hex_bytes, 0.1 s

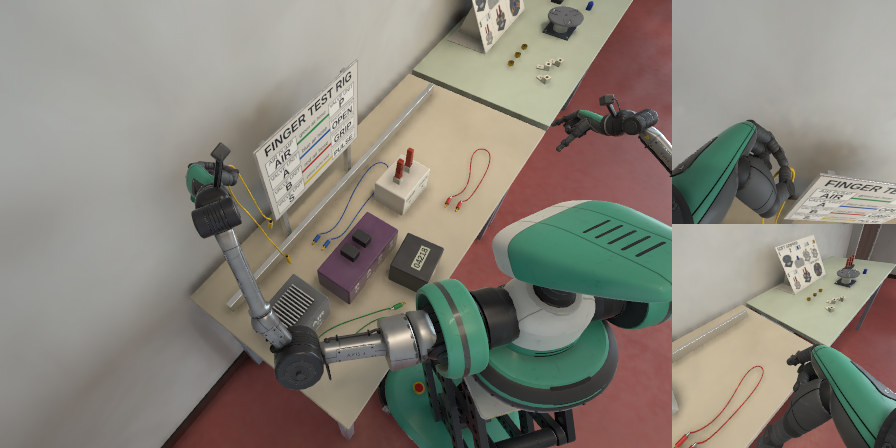R 633 940 892, -63 78 3, 20 13 97, 72, tips 15 -12 123, 16 105 124, 6 44 74, -10 40 67, -22 39 60. L -260 653 556, 28 60 75, 94 1 -35, 0, tips 18 -38 107, 19 -51 108, 7 -45 63, -10 -43 55, -22 -42 51. Base. Camera 1185, -4 85 53, 100 5 0

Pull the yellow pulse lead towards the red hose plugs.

80080080080080080040A800800800800800800800800800800800800800800800800800800800800800FEE800800800800800800800800800800800800800800800800800800
